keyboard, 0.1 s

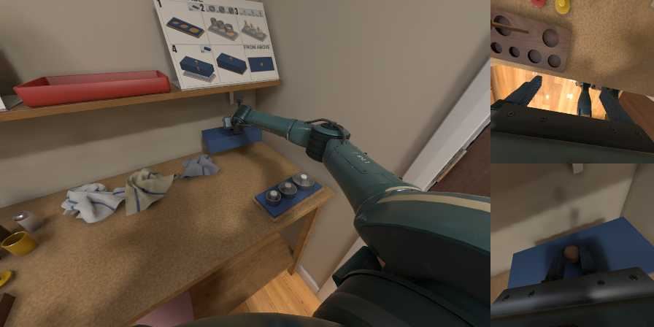R -65 310 744, -28 53 80, 94 0 33, 27. L -460 262 51, 0 100 0, 85 0 52, 110. Base. Head -32 36. Camera 519, 0 58 81, 100 0 0

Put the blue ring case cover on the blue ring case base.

R> d9 s11 x7
